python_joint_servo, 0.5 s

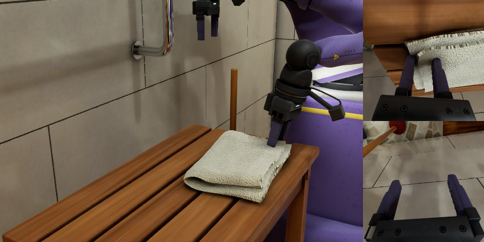R joints 109 3 -80 96 -92 100 -88, 370 72 644, 0 0 -100, 0 100 0, 68. L joints -43 -10 64 133 57 -75 -57, 66 342 478, 21 10 -97, 11 99 12, 24. Torso joints 18. Camera -207 1156 808, 50 -80 -32, -85 -52 -2
right.servo_j([1.896, 0.045, -1.391, 1.667, -1.613, 1.753, -1.529])
right.gripper.move(0.068)
left.servo_j([-0.752, -0.175, 1.109, 2.329, 0.994, -1.303, -1.003])
left.gripper.move(0.024)
torso.move(0.018)

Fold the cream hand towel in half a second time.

left.servo_j([-0.752, -0.174, 1.107, 2.330, 0.992, -1.305, -1.000])
left.gripper.move(0.015)
